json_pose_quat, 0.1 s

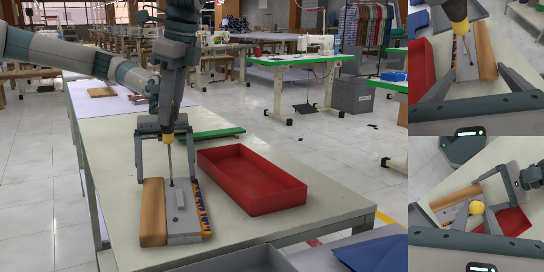R 555 -235 188, -15 14 -98, 67 74 0, 32. L 551 -203 36, -15 -75 -64, -98 20 -1, 112. Base. Camera 384 -969 389, 31 90 -31, 94 -33 -2
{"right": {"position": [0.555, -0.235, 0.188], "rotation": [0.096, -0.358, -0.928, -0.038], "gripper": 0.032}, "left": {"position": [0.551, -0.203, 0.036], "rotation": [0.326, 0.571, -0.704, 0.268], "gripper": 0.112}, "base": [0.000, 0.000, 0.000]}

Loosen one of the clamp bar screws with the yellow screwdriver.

{"right": {"position": [0.556, -0.236, 0.185], "rotation": [-0.003, -0.360, -0.933, 0.003], "gripper": 0.000}, "left": {"position": [0.551, -0.202, 0.036], "gripper": 0.107}}
